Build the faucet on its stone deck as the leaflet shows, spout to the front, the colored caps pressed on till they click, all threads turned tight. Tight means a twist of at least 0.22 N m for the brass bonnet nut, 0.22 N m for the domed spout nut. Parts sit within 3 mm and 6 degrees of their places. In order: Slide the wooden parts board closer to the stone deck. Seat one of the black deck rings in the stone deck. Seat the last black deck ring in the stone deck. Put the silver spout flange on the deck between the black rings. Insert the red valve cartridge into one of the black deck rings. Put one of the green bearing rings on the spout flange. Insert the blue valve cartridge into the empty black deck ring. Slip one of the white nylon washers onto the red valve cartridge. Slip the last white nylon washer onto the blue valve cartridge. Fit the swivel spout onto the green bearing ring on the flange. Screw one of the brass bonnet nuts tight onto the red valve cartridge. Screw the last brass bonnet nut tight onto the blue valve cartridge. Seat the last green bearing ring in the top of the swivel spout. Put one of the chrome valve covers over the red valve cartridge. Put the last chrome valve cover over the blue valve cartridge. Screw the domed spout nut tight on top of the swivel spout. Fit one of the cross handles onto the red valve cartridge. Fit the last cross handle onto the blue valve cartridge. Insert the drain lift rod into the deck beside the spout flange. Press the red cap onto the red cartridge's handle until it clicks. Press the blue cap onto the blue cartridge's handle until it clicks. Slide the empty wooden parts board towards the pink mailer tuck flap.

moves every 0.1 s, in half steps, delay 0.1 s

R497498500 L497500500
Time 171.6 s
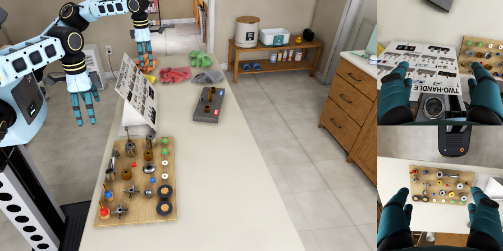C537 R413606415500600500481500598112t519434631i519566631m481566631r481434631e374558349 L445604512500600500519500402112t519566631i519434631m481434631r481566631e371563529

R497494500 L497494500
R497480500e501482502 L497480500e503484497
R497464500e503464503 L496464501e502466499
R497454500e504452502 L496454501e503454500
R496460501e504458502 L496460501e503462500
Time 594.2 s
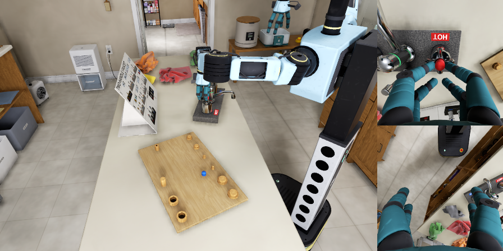C537 R608599584500600500430500429112t519434631i519566631m481566631r481434631e684551589 L508660522500600500478500403016t518515631i519484632m481488631r481512631e517589447

Lm500505500r500495500
Li500502499m500503500r500498499
Lt500492497i500514495m500511495r500489494
Lt500485493i500525488m500521487r500478486
Lt500479490i500532482m500528480r500471480
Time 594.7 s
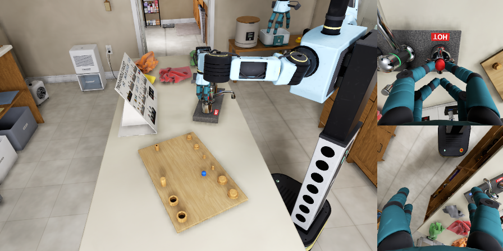C537 R608599584500600500430500429112t519434631i519566631m481566631r481434631e684551589 L508660522500600500478500403015t518515631i519484631m481493631r481506631e517589447

Lm500527481r500472481
L503494497
L502492499
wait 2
L502496499
L504498499t500486494i500524488m500520488r500479487
Lt500495498i500509497m500507496r500492496
Lt500501500i500499500m500499500r500501500
L502498499t500503500i500497500m500497500r500503500
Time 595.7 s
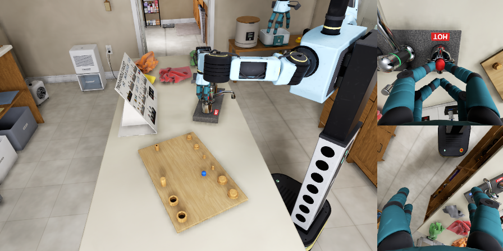C537 R608599584500600500430500429112t519434631i519566631m481566631r481434631e684551589 L508660522500600500478500403012t518514630i519486631m481495630r481505630e517589447

Lt500505500i500495500m500496500r500505500
Lt500508500i500493499m500488500r500513500
Li500495500m500488501
Lt500501501i500498500r500510501
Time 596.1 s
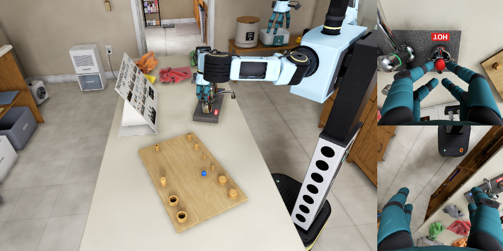C537 R608599584500600500430500429112t519434631i519566631m481566631r481434631e684551589 L508660522500600500478500403025t518521630i519480631m481487630r481513630e517589447

L502496499
L502486499m500497500
L502472499
L502460499r500501500
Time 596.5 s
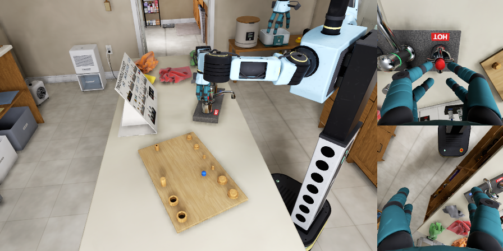C537 R608599584500600500430500429112t519434631i519566631m481566631r481434631e684551589 L508660522500600500478500403026t518521631i519479631m481480631r481520631e517588447

L503454497t501500500
L504464499
hold
L502492499
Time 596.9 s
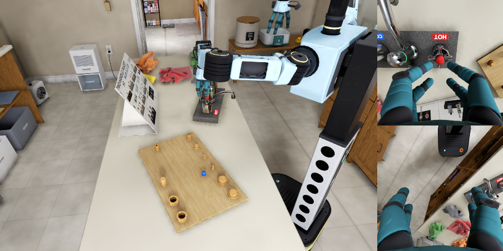C537 R608599584500600500430500429112t519434631i519566631m481566631r481434631e684551589 L508654522500600500478500403026t519521631i519479631m481479631r481521631e517587446

hold
hold
hold
L501494483t500502500i500499500m500499500r500501500
L499490464
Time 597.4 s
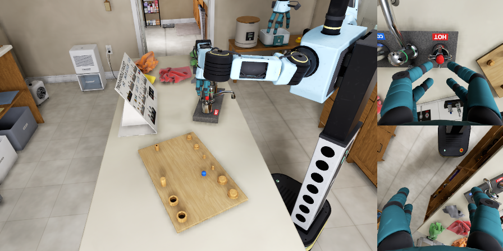C537 R608599584500600500430500429112t519434631i519566631m481566631r481434631e684551589 L508653522500600500478500403026t519521631i519479631m481479631r481521631e517587446

L495490429
L492494397
L490498370500498500500
L490500357
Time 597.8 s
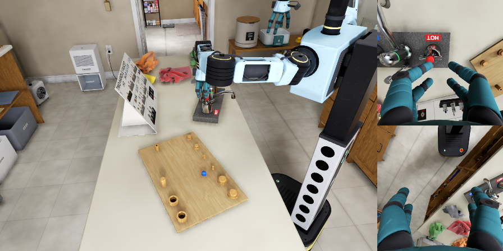C537 R608599585500600500430500429112t519434631i519566631m481566631r481434631e684551589 L507652513500600500478500403029t519522631i519478631m481478631r481522631e519588437

L489500350
L490500349
L490498349497498500500
L490498349
